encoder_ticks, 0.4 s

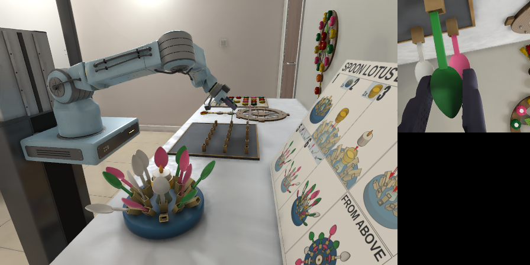R joints 8 75 74 108 81 -100 -40, 604 292 98, 76 0 -65, 1 100 0, 31. Torso joints 519. Camera 663 -674 315, -21 92 -33, 98 21 -4
2139,2906,2895,3282,2965,915,1591,31,519

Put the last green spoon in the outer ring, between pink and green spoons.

2272,2844,2949,3378,2994,941,1549,31,519
